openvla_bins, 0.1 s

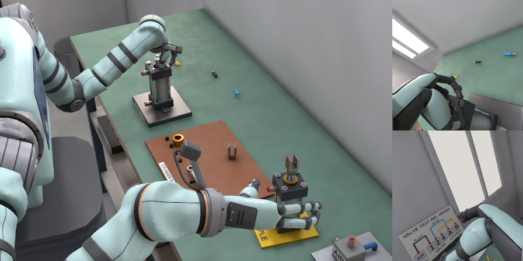R 128 96 798, 57 -16 81, 80 32 -50, 81, tips 13 -10 103, 18 89 104, 3 90 105. L -89 -196 1699, 2 78 62, -19 62 -76, 0, tips 8 -29 90, 22 -47 92, 6 -37 62. Base. Camera 1066, -3 -78 -62

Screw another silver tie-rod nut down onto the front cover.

128 128 128 128 128 128 255 128 128 128 128 128 128 128 128 128 128 128 128 128 128 128 16 128 128 128 128 128 128 128 128 128 128 128 128
